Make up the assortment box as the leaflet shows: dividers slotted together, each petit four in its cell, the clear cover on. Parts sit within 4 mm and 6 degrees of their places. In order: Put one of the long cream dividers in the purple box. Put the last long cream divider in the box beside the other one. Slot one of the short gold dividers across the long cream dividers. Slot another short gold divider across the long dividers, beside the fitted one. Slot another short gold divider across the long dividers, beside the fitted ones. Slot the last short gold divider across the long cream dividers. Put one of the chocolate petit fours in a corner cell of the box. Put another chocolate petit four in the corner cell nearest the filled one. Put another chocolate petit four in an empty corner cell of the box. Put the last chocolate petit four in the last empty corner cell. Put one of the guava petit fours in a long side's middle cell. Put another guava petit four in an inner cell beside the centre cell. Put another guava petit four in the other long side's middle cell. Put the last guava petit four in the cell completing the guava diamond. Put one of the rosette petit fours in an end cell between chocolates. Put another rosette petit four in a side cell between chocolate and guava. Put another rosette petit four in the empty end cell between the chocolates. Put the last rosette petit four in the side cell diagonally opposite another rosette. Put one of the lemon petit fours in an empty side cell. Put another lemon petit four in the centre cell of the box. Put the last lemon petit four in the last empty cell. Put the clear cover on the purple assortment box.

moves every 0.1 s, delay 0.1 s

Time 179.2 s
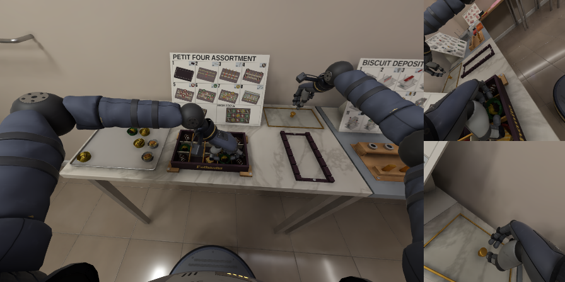C548 R604603401500600500505500600014t515532624i524562625m507561625r490540566l479539559e615559297 L516616330500600500400500495024t517480607i516427607m506455565r490457557l478459552e416551312 E502548

Lt499502500i500498500
Lt499503500i500497500
Lt499503500m500500501r500500501l500500501
Lt500502500m500501505r500500503l500500503
Lm500501507r500500504l501502505
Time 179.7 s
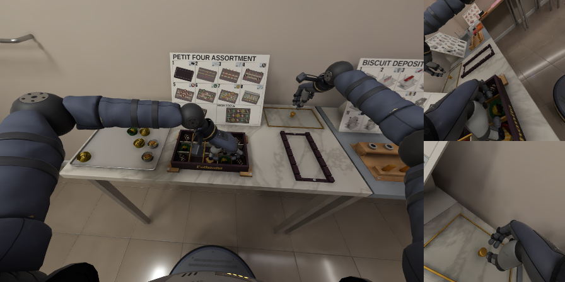C548 R604603401500600500505500600014t515532624i524562625m507561625r490540566l479539559e615559297 L516616330500600500400500495029t516483607i516423607m506455565r490458558l478459552e416551312 E502548

L499498500r500502506
L498490501m500500504l500501502
L494482503r500502503l500500502
L478482509500496500500m500500502r500500502e480488490
L460488516500492500500r500500502e468491483
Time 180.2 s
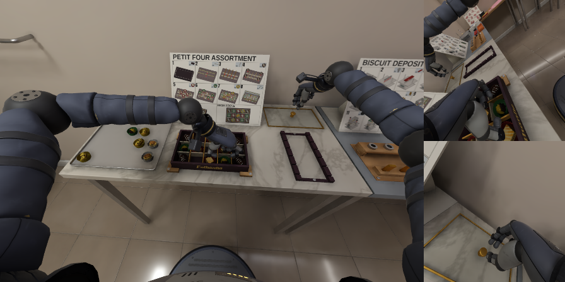C548 R604603401500600500505500600014t515532624i524562625m507561625r490540566l479539559e615559297 L511610331500600500400500493029t516484607i516423607m506456573r490460565l478460558e412548310 E502548

L450494520500490500500l501500501e462497478
L447498521500490500500e462504476
L447501522500490500500e465505475
L447502522500490500500l500501501e468503474
L447502522500490500500e471503474
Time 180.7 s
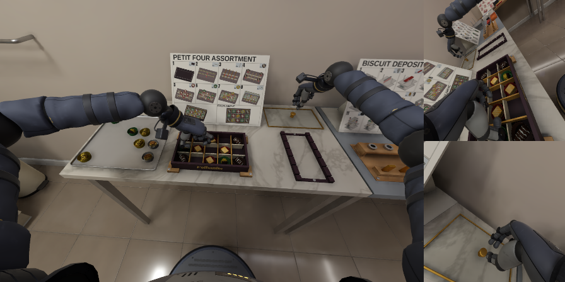C548 R604603401500600500505500600014t515532624i524562625m507561625r490540566l479539559e615559297 L484609342500600500403500475029t516484607i516423607m506456574r490460566l479461559e393549297 E502548

L447500522500490500500
L447501521500490501500
L447501522500490501500
L447501522500490500500
L447501522500490500500e488501483
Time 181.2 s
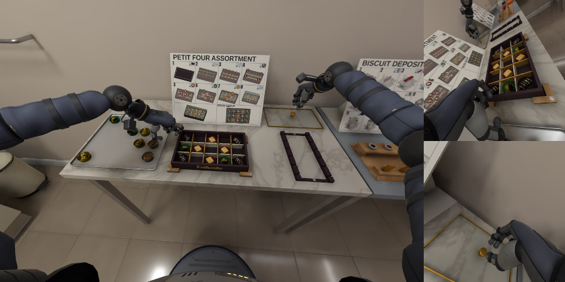C548 R604604401500600500505500600014t515532624i524562625m507561625r490540566l479539559e615559297 L455610353501600500410501457029t516484607i516423607m506456574r490460566l478461560e382552285 E502548

L447501522500490501500e490500486
L447500522500490501500e492502488
L448501522500490500500e494503491
L448502521500490500500e496503494
L451504521500490500500e498503497
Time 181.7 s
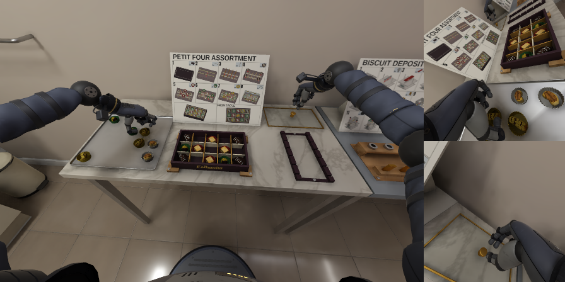C548 R604603401500600500505500600014t515532624i524562625m507561625r490540566l479539559e615559297 L427610365501600500419501441029t516484607i516423607m506456574r490460566l478461560e379553279 E502548

L456507518500491501500e500503500
L472512512500494501500e501503502
L488515505
L497511501
hold
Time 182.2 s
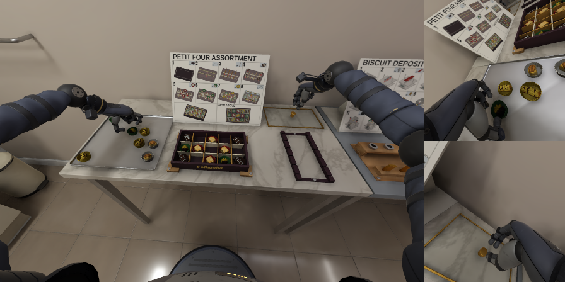C548 R604603401500600500505500600014t515532624i524562625m507561625r490540566l479539559e615559297 L414616370500600500425500434029t516484607i516423607m506456574r490460566l478461560e379555280 E502548

hold
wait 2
L500505500
L501509500
L501511500
L500509499
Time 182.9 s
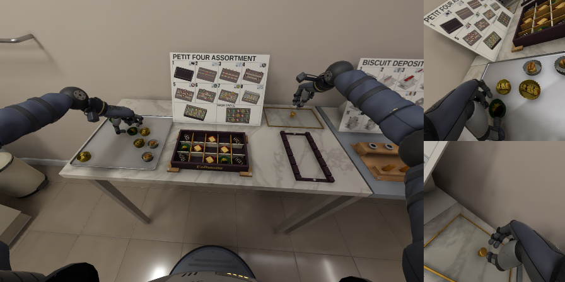C548 R604603401500600500505500600014t515532624i524562625m507561625r490540566l479539559e615559297 L414618370500600500425500434029t516484607i516423607m506456574r490460566l478461560e379556280 E502548

L500506499
hold
hold
hold
Lt501495499i500505500
hold
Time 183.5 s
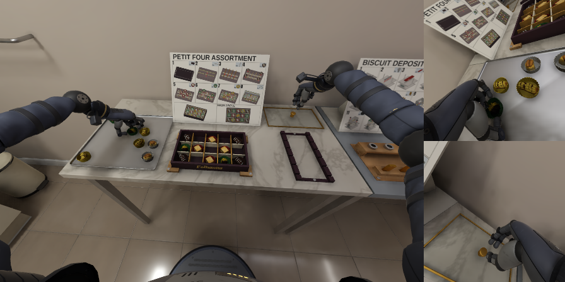C548 R604603401500600500505500600014t515532624i524562625m507561625r490540566l479539559e615559297 L414620369500600500425500434027t516483607i516424607m506456574r490460566l478461560e379557280 E502548

Li500505500
Lt499499500i500501499
Lt500497500i501503499m500500497r500500497l501499498
hold
Lt500496499i500504499m500500497r500500497l501500497
